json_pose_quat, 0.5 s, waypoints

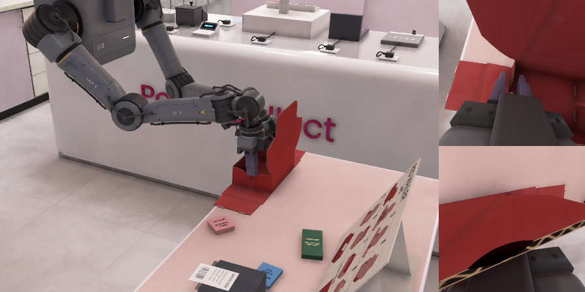R 635 -99 63, 6 0 -100, -1 -100 0, 0. L 662 91 46, 63 0 -78, 0 -100 0, 28. Base. Camera 1163 -1378 795, -40 81 -43, 89 45 1
{"right": {"position": [0.635, -0.099, 0.063], "rotation": [0.000, 1.000, -0.003, 0.028], "gripper": 0.000}, "left": {"position": [0.662, 0.091, 0.046], "rotation": [0.000, 0.943, -0.002, 0.332], "gripper": 0.028}, "base": [0.000, 0.000, 0.000]}

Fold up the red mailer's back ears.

{"right": {"position": [0.635, -0.100, 0.056], "rotation": [0.001, 1.000, -0.004, 0.027]}, "left": {"position": [0.651, 0.092, 0.044], "rotation": [0.002, 0.978, -0.001, 0.209]}}
